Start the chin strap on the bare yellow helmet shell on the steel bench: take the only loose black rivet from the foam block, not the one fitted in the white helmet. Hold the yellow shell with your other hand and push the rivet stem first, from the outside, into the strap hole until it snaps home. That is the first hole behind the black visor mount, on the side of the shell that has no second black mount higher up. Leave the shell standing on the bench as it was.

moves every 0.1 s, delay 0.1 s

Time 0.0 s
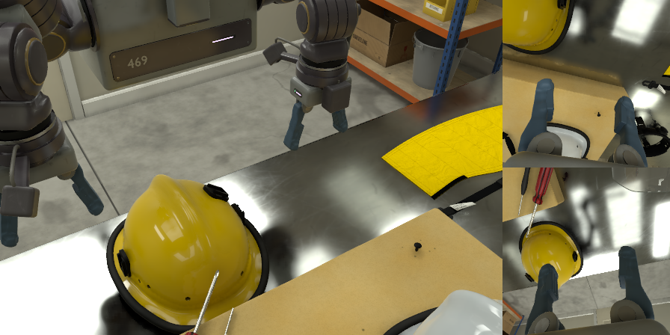C539 R445597346500600500414500449072e417526401 L521612404500600500586500551072e529527459

hold
B500505503
B500517512
B500533523
B501547531
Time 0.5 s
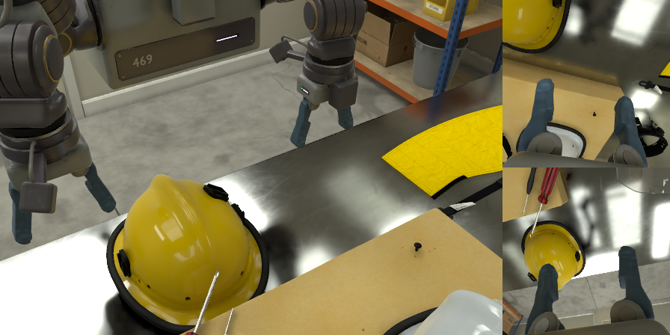C539 R451597347500600500415500448072e420526402 L525612407500600500585500553072e531527461

B502554535
B502553535
B502544530
B501531521
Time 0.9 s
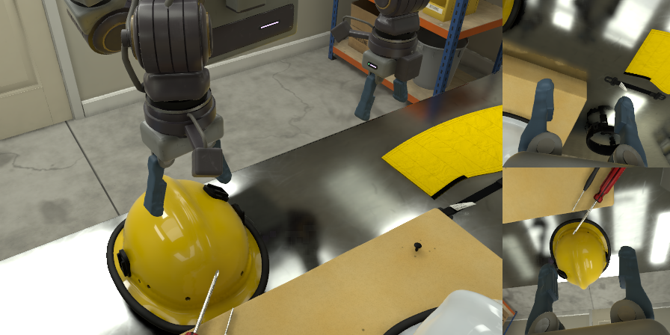C539 R486597360500600500421500439072e451526410 L554612427500600500579500562072e554527483

B501514510
hold
hold
hold
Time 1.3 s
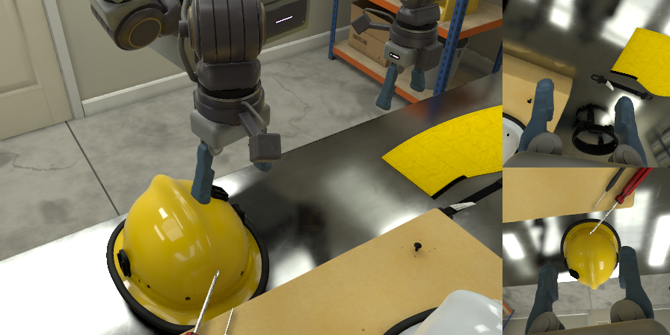C539 R491597362500600500422500437072e455526412 L557612430500600500578500563072e558527486

hold
hold
hold
R508503502499500499460 L497500500500497501484
R518507505497500498460 L493501500501494503500
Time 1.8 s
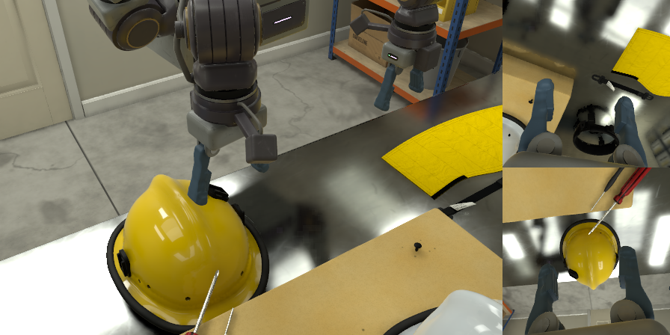C539 R491597361500600500422500437072e455526412 L557612430500600500578500563072e557527486

R533513508494500496460 L488502500501490506500
R546518512492500494460 L483503499501486508500
R556522515491500492500 L479504499501482510500
R563524516490500490500 L476504499502480511500
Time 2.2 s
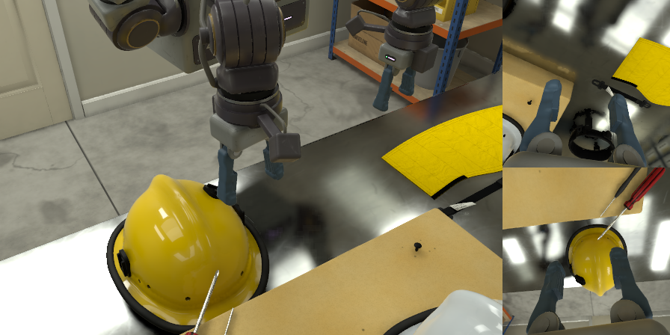C539 R499600363503600495422499437050e456527411 L554612430496600500572503569056e559528486

R566525517489500490500 L475504499502479512500
R567526518489500490500 L475504499502479512500
R568526518488499490500 L475504499502479512500
R568526519488499489500 L475504499502479512500
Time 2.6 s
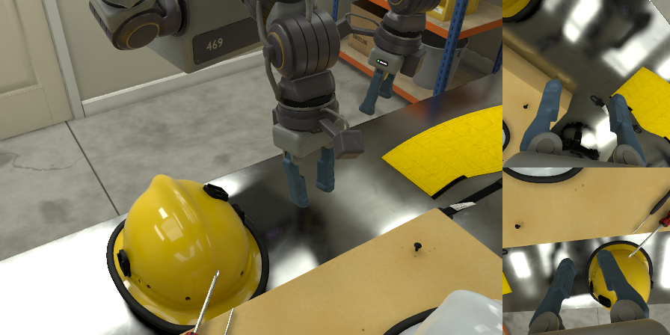C539 R518607368512598484422499437027e464529409 L547614430484599500554509583056e564531485

R568526518488499489500 L474504498502478512500
R568526519489500489500 L474504499502478512500
R568526519489500490500 L475504499502478512500
R565528518489500490500 L475504499501479512500
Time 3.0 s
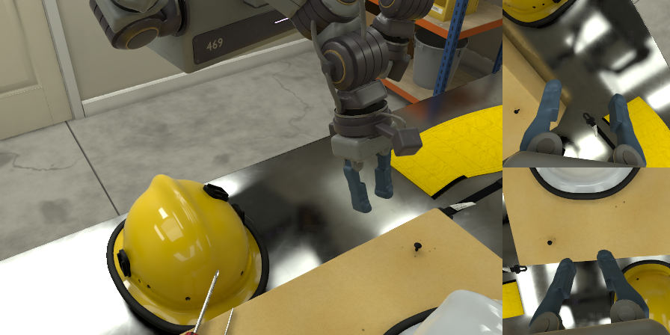C539 R539615373522593472422499437027e478535410 L539615429472596497532512594056e570535485

R554536515491499492500 L475503498501479512500
R540544512493499493500 L475504498501479512500
R524545507 L476503498502479512500
R512538504 L477503498502480511500
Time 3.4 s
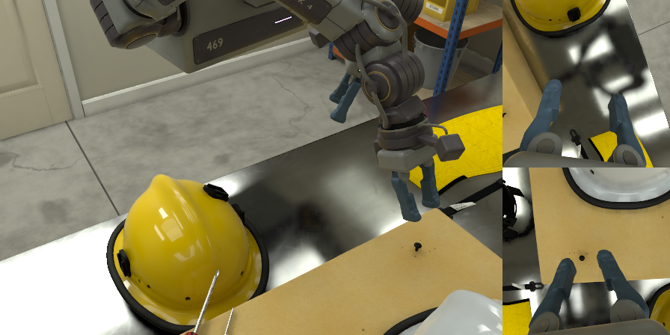C539 R557626378529588463422500437027e492544413 L531616429462592491509513599056e575539485

R505525502 L481503498501484509500
L485502499501488507500
R500506500 L491501499500492505500
hold
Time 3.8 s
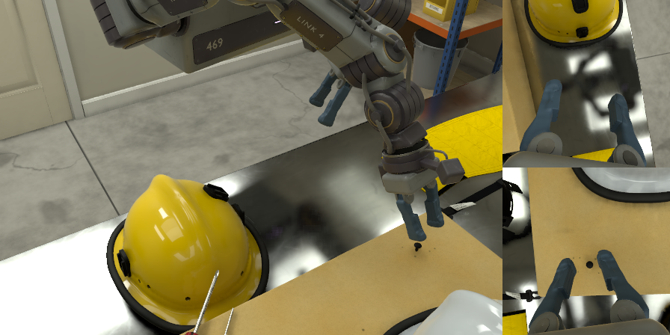C539 R560635379531587462422500437027e496551413 L524617428455588485489511599056e578542485

L499500500500498501500
hold
hold
hold
hold
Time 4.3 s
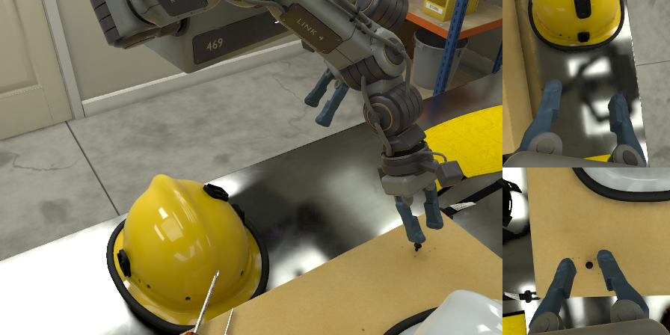C539 R560636379532587461422500437027e496551412 L523617428453587483485511598056e579543485

R501506501
R501513502
R501517502
R500519502
R500517501
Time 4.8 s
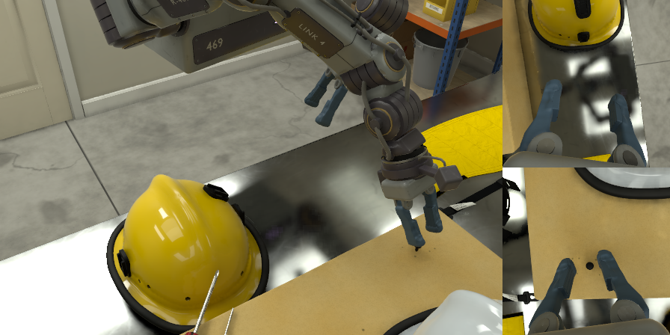C539 R560639379532587461422500437027e497553412 L523617428453587483485511598056e579543485

R500515500
R500511500
hold
hold
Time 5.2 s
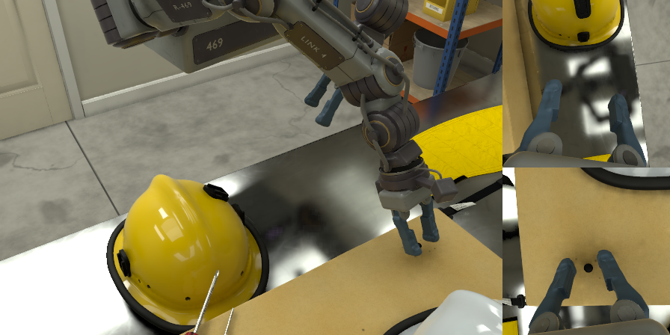C539 R560644379531587461422500437027e499556412 L523617428453587483485511598056e579543485

hold
hold
R500500500500500500482
hold
hold
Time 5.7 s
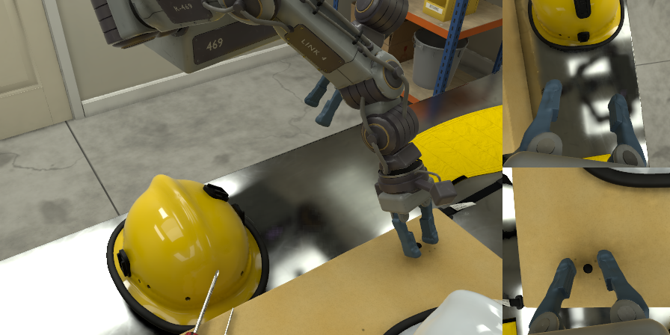C539 R560644379532587461422500437027e499557412 L523617428453587483485511598056e579543485

hold
hold
hold
R500499500
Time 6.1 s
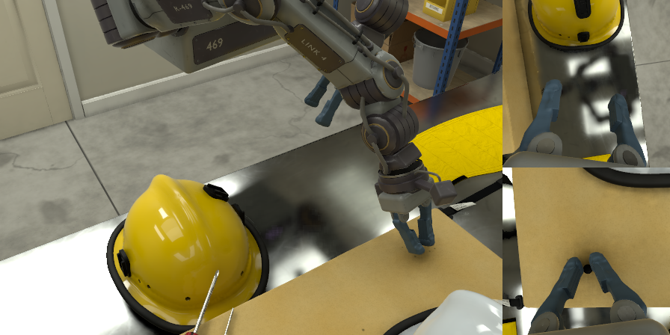C539 R560644379532587461422500437009e499557412 L523617428453587483485511598056e579543485

R500493500
R500485500
R497477500502501500500
R492471500505503500500
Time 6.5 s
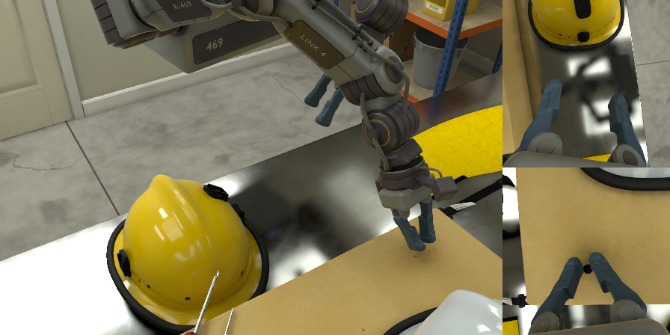C539 R560642379532587461422500437009e499555412 L523617428453587483485511598056e579543485

R484469500509506500500
R477470501513508500500
R474473501515509499500
R473476501516510499500
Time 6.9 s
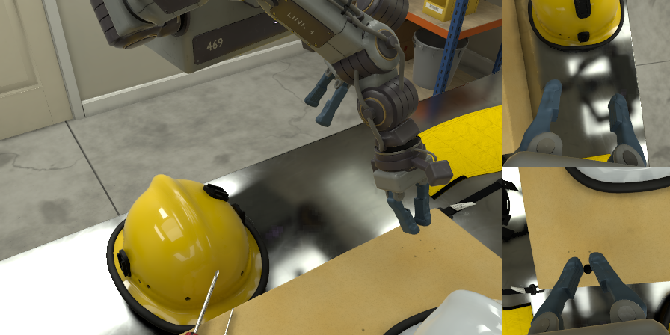C539 R555633379530590468419506442009e493548410 L523617428453587483485511598056e579543485

R477480501514508500500
R483485501511506500500
R489491501507504500500
hold
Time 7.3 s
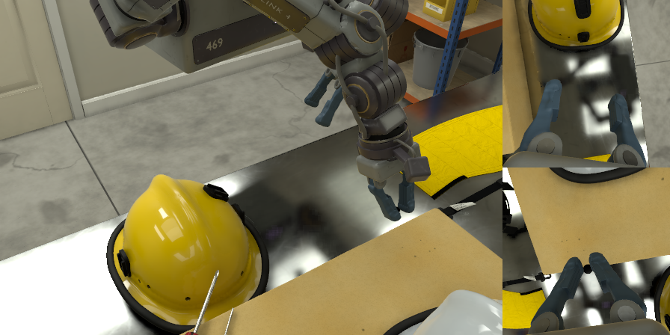C539 R548626380528593478414514450009e484543406 L523617428453587483485511598056e579543485

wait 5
R500500499
hold
hold
hold
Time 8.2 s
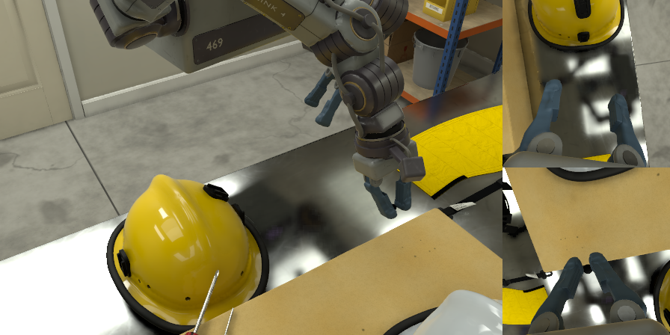C539 R547626380528594480414516452009e482542406 L523617428453587483485511598056e579543485

R492501499502502500500 L499502500500500501500
R482502498506504500500 L497504499500499502500
R467503496511507500500 L496506499499498503500
R454504494515509500500 L494508498499497504500
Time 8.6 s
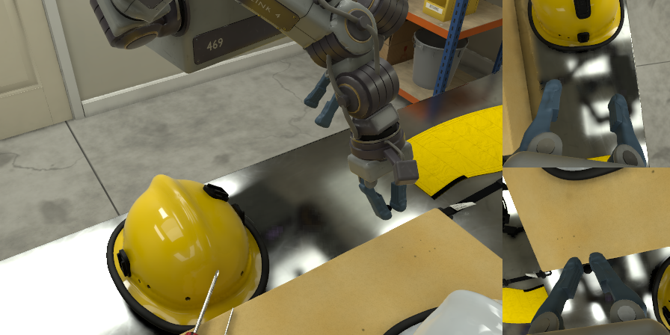C539 R545626379528594482413517454009e481542405 L523618428452586483484511598056e579543485

R444505494518511499500 L493510498499497506500
R439506494521512499500e441504473 L491512498499496507500
R436506494522513499500e438508475 L490515497498495508500
R435506494522514500500 L489517497498495509500
